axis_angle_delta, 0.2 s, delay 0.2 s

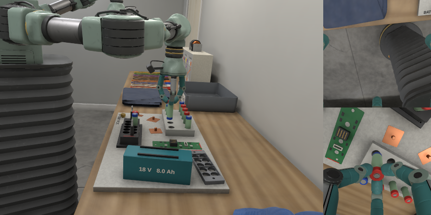R 488 -361 143, 0 0 -100, 42 91 0, 15, tips 0 -16 145, 13 7 145, -13 7 146. L 441 103 330, 0 0 -100, 0 -100 0, 142, tips 0 82 147, 71 -41 147, -71 -41 147. Base. Camera 60 -1074 379, 46 83 -30, 88 -47 6

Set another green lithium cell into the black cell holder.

right position: -9.0 1.8 3.8; rotation: -0.11 0.99 -0.02 0.2; gripper: 0.0; thumb: 0.0 1.7 -0.9; index: -2.3 -1.3 -1.6; middle: 2.3 -1.3 -1.6
left position: 0.0 0.0 0.0
base: 0.0 0.0 0.0
